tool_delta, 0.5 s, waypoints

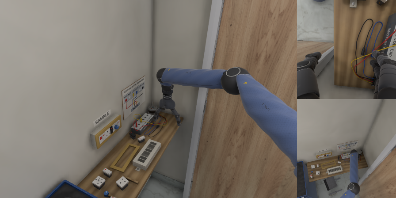R 136 728 1056, 4 100 -3, -89 5 45, 150, tips 0 -87 177, 15 86 178, -15 85 178. Base. Camera 1663, 0 47 88, 100 -1 0

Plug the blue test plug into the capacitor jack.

R500500512500500500501i500500499m500500499 B500500501
